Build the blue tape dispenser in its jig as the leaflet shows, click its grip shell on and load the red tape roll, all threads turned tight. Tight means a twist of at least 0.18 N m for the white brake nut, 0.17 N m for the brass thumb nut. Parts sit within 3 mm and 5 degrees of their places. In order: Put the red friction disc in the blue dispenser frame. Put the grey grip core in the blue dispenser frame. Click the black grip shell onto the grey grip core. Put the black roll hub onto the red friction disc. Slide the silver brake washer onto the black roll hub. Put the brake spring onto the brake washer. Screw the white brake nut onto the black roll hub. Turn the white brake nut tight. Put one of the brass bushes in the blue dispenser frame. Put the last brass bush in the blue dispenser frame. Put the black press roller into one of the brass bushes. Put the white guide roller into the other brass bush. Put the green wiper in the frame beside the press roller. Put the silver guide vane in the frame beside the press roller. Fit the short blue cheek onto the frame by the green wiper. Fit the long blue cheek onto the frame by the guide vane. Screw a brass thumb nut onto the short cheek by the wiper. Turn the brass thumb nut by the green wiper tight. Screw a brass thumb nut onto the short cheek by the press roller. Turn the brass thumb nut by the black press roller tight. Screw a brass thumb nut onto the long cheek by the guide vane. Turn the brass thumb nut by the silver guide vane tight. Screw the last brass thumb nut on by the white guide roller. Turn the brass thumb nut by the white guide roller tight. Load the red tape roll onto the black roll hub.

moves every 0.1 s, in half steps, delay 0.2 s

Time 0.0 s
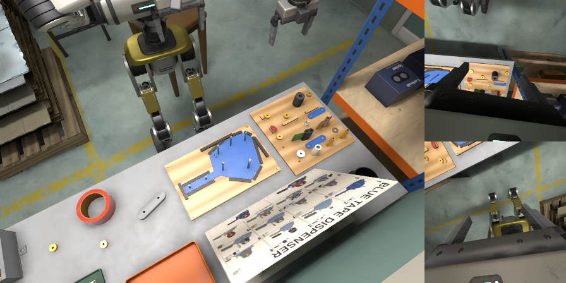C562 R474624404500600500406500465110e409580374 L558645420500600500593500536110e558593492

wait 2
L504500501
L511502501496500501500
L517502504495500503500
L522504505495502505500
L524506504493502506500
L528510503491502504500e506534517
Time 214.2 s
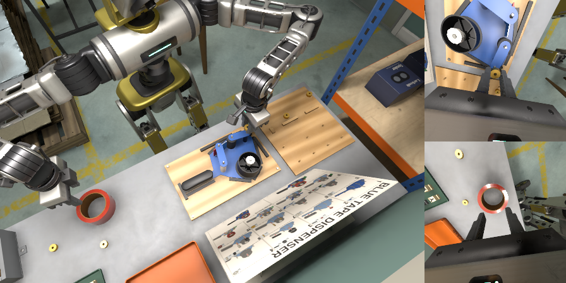C562 R402665297500600500464500593044e341630330 L523677353498600500448499585020e565626413

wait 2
L500502500
L500506500
L500510500
L500510500
L500510500
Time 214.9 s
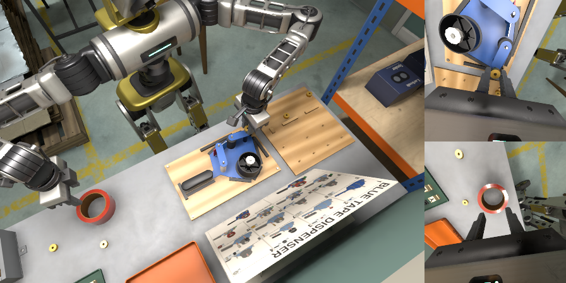C562 R402665297500600500464500593044e341630330 L523678353498600499448499586020e565627413

L500508500
L500508500
L500508500e500496500
L500508500
L500508500
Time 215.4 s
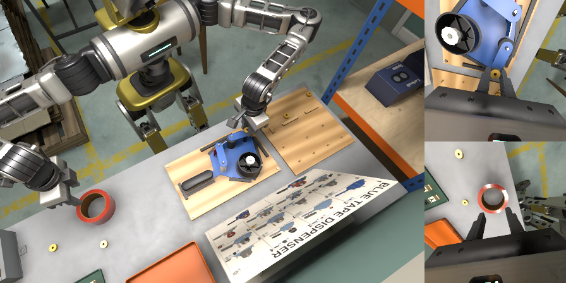C562 R402665297500600500464500593044e341629330 L523681353498600499448499586020e565628413

L500508500
L500500500
hold
hold
hold
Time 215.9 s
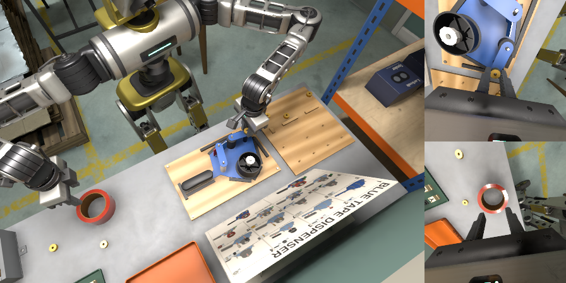C562 R402665297500600500464500593044e341629331 L523682353498600499448500586020e565628413

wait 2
L500500500498546500500
L500500500498594500500
L500500500498612499500
L500500500498614499500e500492498
L502500500498614499500
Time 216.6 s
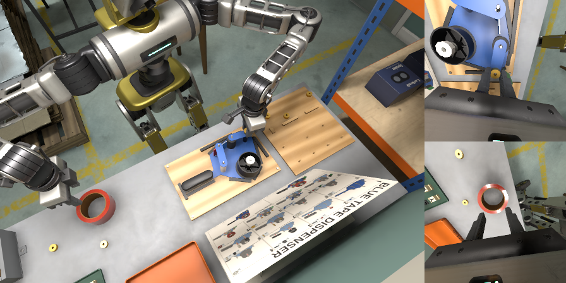C562 R402665297500600500464500593044e341629331 L523682353498600499492501600020e565628414

L502500500498612499500
L500500500498612499500
L500500500498614499500
L500500500498614499500e500492498
L500500500498614499500
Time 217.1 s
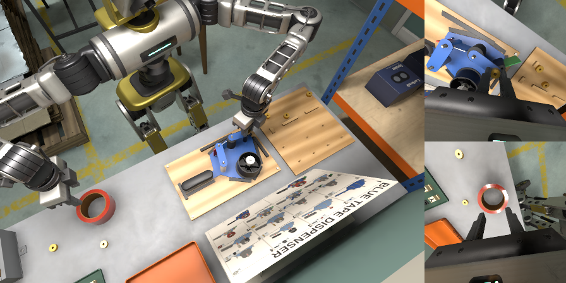C562 R402665297500600500464500593044e341629331 L523682353498600499578502563019e565628414

L500500500498614499500
L500500500498614499500
L500500500498612499500
L500500500498612499500e500494498
L500500500497614497500
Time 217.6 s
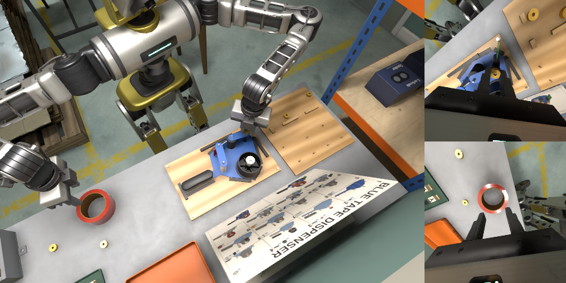C562 R402665297500600500464500593044e341629330 L523682353498600499587502450019e565628413

L500500500497614497500
L500500500498614499500
L500500500498614499500
L500500500498614499500e500496500
L500500500498614499500
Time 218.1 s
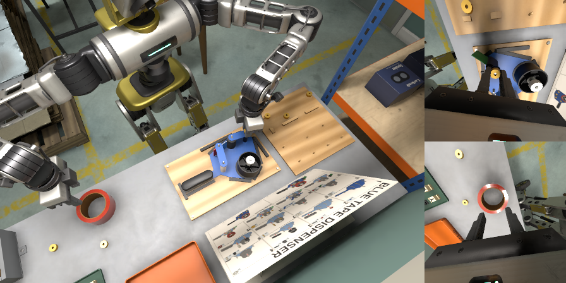C562 R402665297500600500464500593044e341629330 L523682353498600499496499400019e565627413

L500500500498612499500
L500500500498612499500e500496500
L500500500498614500500
L500500500498614499500
L500500500498614499500
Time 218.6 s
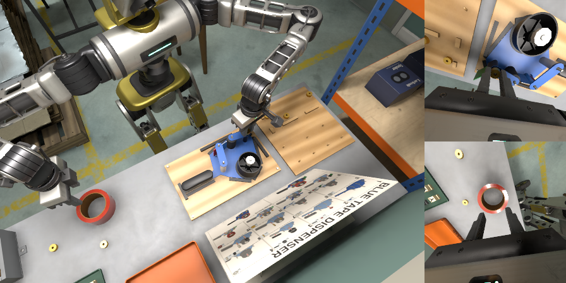C562 R402665297500600500464500593044e341629331 L523682353498600499410498457019e565626414

L500500500500606498500e500498498
L500500500500564500500
L500500500500522500500
hold
hold
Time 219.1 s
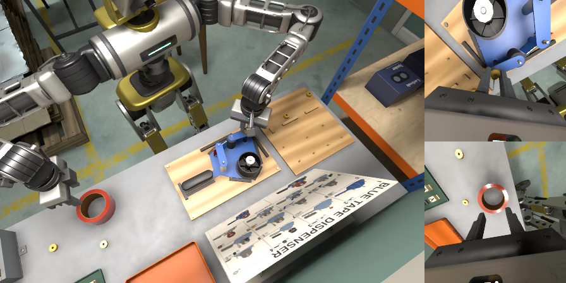C562 R402665297500600500464500593044e341629331 L523682353498600499407499538019e565627413

L500500500500452500513
L500500500502402501500e500494498
L500500500502386501500
L500500500502386501500
L500500500502386501500
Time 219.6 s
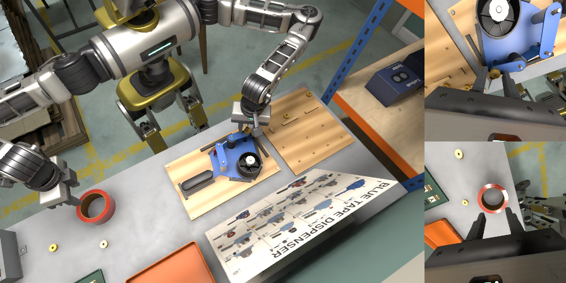C562 R402665297500600500464500593044e341629331 L523682353498600499400498503032e565626413

L502500500502384500500
L500500500502384500500e500500500
L498500500502386501500
L500500500502386501500
L502500500502384501500e500500500
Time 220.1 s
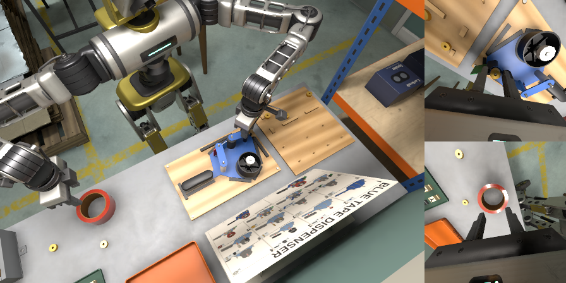C562 R402665297500600500464500593044e341629331 L523682353498600499452498412032e565627414

L500500500502384501500
L500500500502386501500
L500500500502386501500e500494498
L500500500502386501500
L500498500502386501500
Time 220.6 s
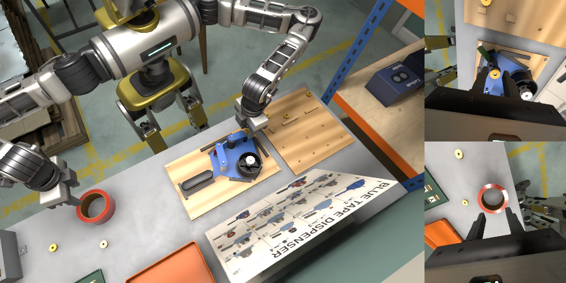C562 R402665297500600500464500593044e341629331 L523682353498600499557500418032e565628414

L500500502502384501500
L500500500502384501500
L500500500502386501500e500498500
L500500500502386501500
L500500500502384501500
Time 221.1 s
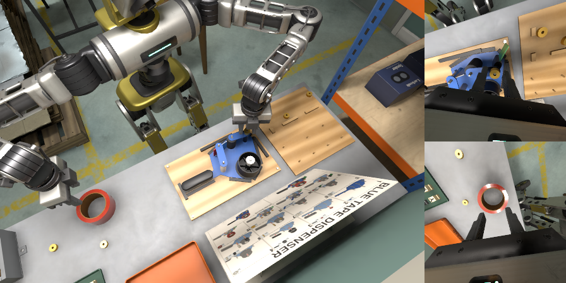C562 R402665297500600500464500593044e341630330 L523682353498600499599502514032e565628414

L500500500502384501500
L500500500502386501500e500498500
L500500500502386501500
L500500500502384501500
L500500500502384501500
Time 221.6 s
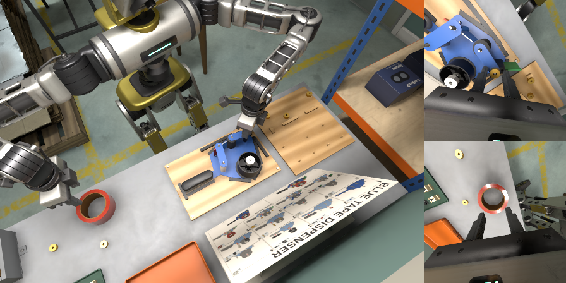C562 R402665297500600500464500593044e341629331 L523682353498600499522501597032e565628414

L500500500502394500500e500496498
L500500500502434500500
hold
hold
hold
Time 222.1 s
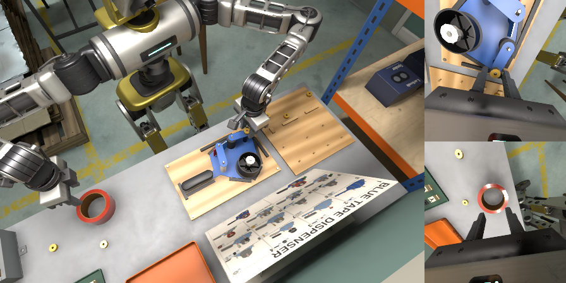C562 R402665297500600500464500593044e341629331 L523682353498600499442500581032e565628414

L500500500498548500483
L500500500498598500500
L500500500498614499500
L500500500498614499500e500494498
L500500500498616499500
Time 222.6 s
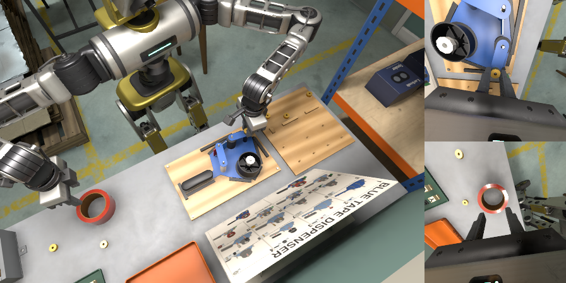C562 R402665297500600500464500593044e341629331 L523682353498600499485500599020e565628414

L500500500498616499495
L500500502498616499500
L500500502498614499500
L500500502500614498500e500496498
L500500502500616498500
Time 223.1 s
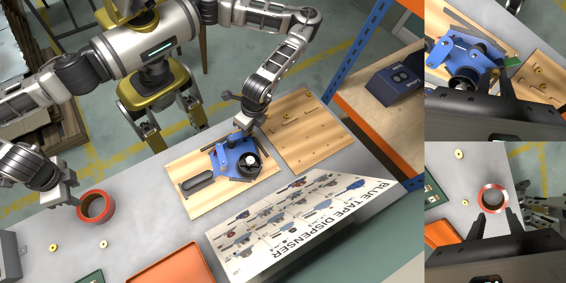C562 R402665297500600500464500593044e341629331 L523682353498600499575502566020e565628414

L500500502498616499500
L500500502498614499500e500496500
L502500501498614499500
L502500501500616498500
L502500501498616499500e500496500
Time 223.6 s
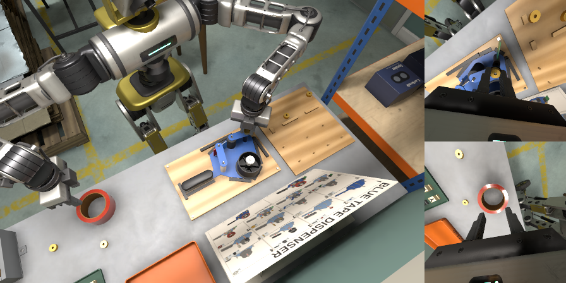C562 R402665297500600500464500593044e341629331 L523682353498600499588502453019e565627414

L502500501498614499500
L502500501497614497500
L502500501497616497500
L502500500498616499500e500494498
L502500500498614499500
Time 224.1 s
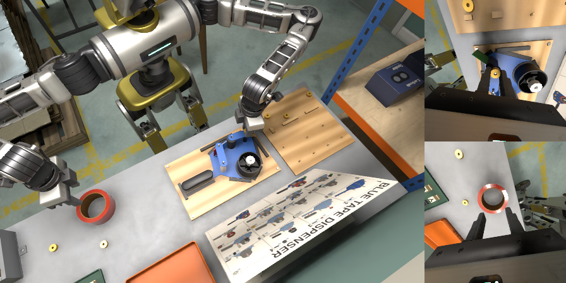C562 R402665297500600500464500593044e341629331 L523682353498600499509499400020e565627414

L502500500498614499500
L502500500498616499500
L502500500498616499500e500494498
L502500500498614499500
L502500500498614499500
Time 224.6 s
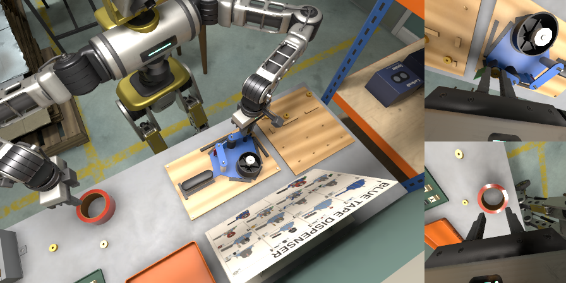C562 R402665297500600500464500593044e341629331 L523682353498600500415498447019e565627414

L502500500498608499500
L501500498498568499500
hold
hold
hold
